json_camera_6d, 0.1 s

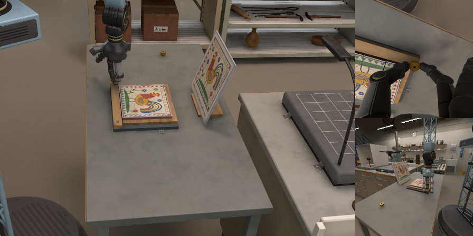R -261 -170 1834, -10 78 62, -43 -60 68, 23, tips 0 -22 176, 30 125 156, 0 23 180, -30 127 155. Base. Camera 1013, 7 -81 -58
{"arm": {"position": [-0.261, -0.170, 1.834], "rotation": [-0.899, 0.194, -0.392, -0.425, -0.600, 0.677], "gripper": 0.023, "thumb": [0.000, -0.022, 0.176], "index": [0.030, 0.125, 0.156], "middle": [0.000, 0.023, 0.180], "ring": [-0.030, 0.127, 0.155]}, "base": [0.000, 0.000, 0.000]}

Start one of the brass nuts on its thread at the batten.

{"arm": {"position": [-0.262, -0.165, 1.836], "rotation": [-0.975, 0.065, -0.211, -0.205, -0.626, 0.752], "gripper": 0.008, "thumb": [0.000, -0.014, 0.174], "index": [0.030, 0.127, 0.155], "middle": [0.000, 0.010, 0.176], "ring": [-0.030, 0.126, 0.155]}, "base": [0.000, 0.000, 0.000]}
